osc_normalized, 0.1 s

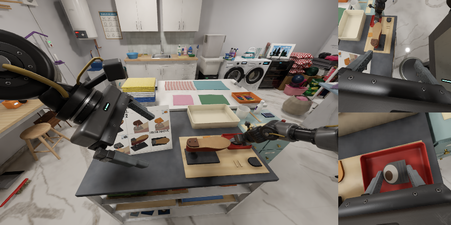R 626 -498 31, 50 1 -86, 2 -100 0, 61. L 313 41 465, 11 -65 -75, -98 6 -20, 110. Base. Camera 137 -4 666, 80 -4 -60, -5 -100 0

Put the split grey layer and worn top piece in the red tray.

[0.003, 0.002, 0.000, 0.001, -0.004, 0.000, -0.29, 0.000, 0.000, 0.000, 0.000, 0.000, 0.000, -1.00, 0.000, 0.000, 0.000]
